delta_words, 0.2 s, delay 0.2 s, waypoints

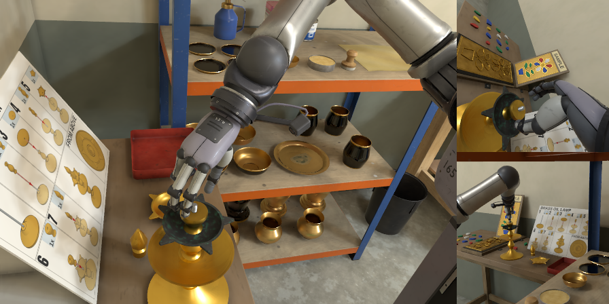R -8 345 356, -19 98 -9, -52 -18 -83, 52, tips 13 7 104, 20 71 105, 5 71 105, -8 34 55. Base. Camera 578, 6 60 80, 99 -10 0

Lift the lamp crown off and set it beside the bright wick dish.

R left 2 down 26 near 2 tipaway 5 tipright 11 close 18t500507500i500495500m500495500r500500500 B500501500
